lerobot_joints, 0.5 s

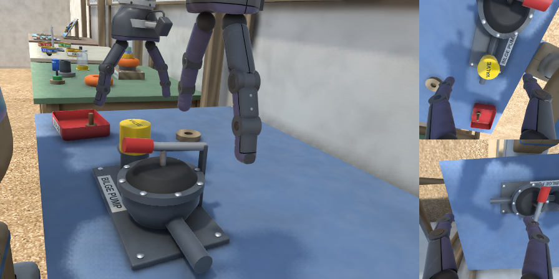R joints 150 28 -117 113 -73 46 80, 334 -227 221, 0 0 -100, 0 100 0, 126, tips 0 -74 146, 0 74 147. L joints 151 1 -123 109 -40 45 -134, 320 76 175, 0 0 -100, -91 -42 0, 126, tips 0 72 147, 0 -74 146. Torso joints 415. Base. Camera 211 -495 305, 40 85 -34, 91 -39 10
{"right_j1.pos": 149.7, "right_j2.pos": 27.8, "right_j3.pos": -117.1, "right_j4.pos": 113.2, "right_j5.pos": -73.2, "right_j6.pos": 46.0, "right_j7.pos": 80.1, "right_grip.pos": 100, "right_thumb_x.pos": 0.0, "right_thumb_y.pos": -74.4, "right_thumb_z.pos": 146.1, "right_index_x.pos": 0.0, "right_index_y.pos": 73.7, "right_index_z.pos": 146.7, "left_j1.pos": 150.7, "left_j2.pos": 1.0, "left_j3.pos": -122.9, "left_j4.pos": 108.9, "left_j5.pos": -40.1, "left_j6.pos": 45.4, "left_j7.pos": -134.0, "left_grip.pos": 100, "left_thumb_x.pos": 0.0, "left_thumb_y.pos": 72.1, "left_thumb_z.pos": 146.6, "left_index_x.pos": 0.0, "left_index_y.pos": -74.1, "left_index_z.pos": 146.5, "t1.pos": 414.7, "forward.pos": 0.0, "left.pos": 0.0, "turn_left.pos": 0.0}

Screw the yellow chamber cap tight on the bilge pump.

{"right_j1.pos": 149.7, "right_j2.pos": 27.8, "right_j3.pos": -117.2, "right_j4.pos": 113.1, "right_j5.pos": -73.2, "right_j6.pos": 46.0, "right_j7.pos": 80.1, "right_grip.pos": 100, "right_thumb_x.pos": 0.0, "right_thumb_y.pos": -74.4, "right_thumb_z.pos": 146.1, "right_index_x.pos": 0.0, "right_index_y.pos": 73.6, "right_index_z.pos": 146.7, "left_j1.pos": 156.2, "left_j2.pos": 1.5, "left_j3.pos": -121.8, "left_j4.pos": 103.1, "left_j5.pos": -43.5, "left_j6.pos": 55.5, "left_j7.pos": -138.3, "left_grip.pos": 100, "left_thumb_x.pos": 0.0, "left_thumb_y.pos": 74.1, "left_thumb_z.pos": 145.6, "left_index_x.pos": 0.0, "left_index_y.pos": -74.1, "left_index_z.pos": 146.7, "t1.pos": 414.5, "forward.pos": -0.1, "left.pos": 0.1, "turn_left.pos": 0.0}
